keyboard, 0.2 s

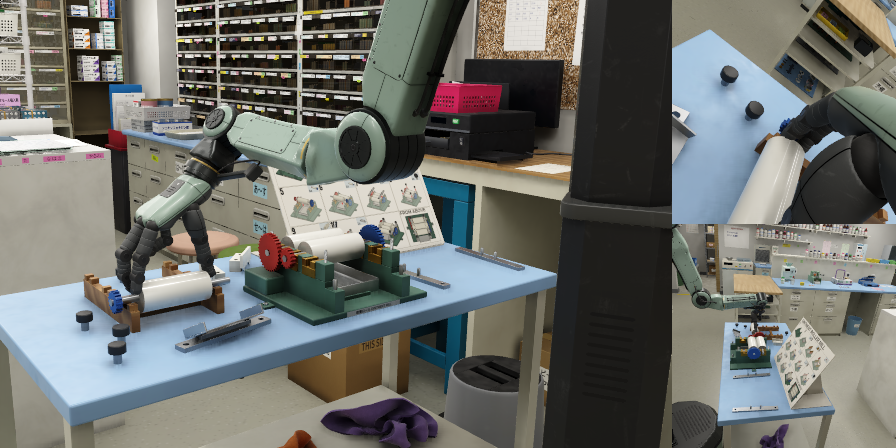R -264 346 1123, 0 100 0, -79 0 -61, 115, tips 18 -12 148, 31 122 149, 9 122 150, -14 50 69. Base. Camera 420, 0 22 98, 100 -2 0

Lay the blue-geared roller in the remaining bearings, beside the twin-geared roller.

> r17 e1 x15
